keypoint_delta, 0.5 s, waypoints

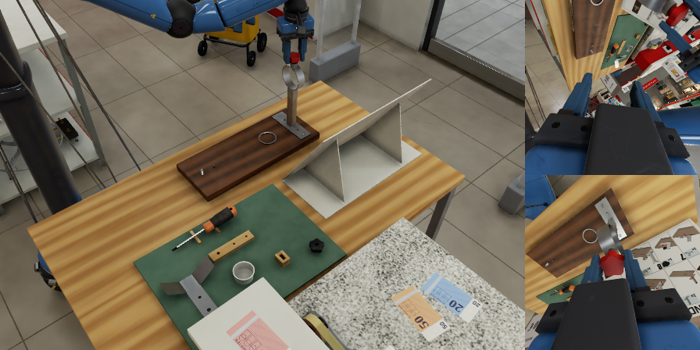R 85 783 1232, 0 100 0, 95 0 30, 36. L -62 733 1332, 0 63 -78, 56 -65 -52, 62. Base. Camera 1073, -1 72 69, 100 1 0

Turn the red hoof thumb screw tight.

R502500499535499534456499470 L500500500499499499499499499 B500500500
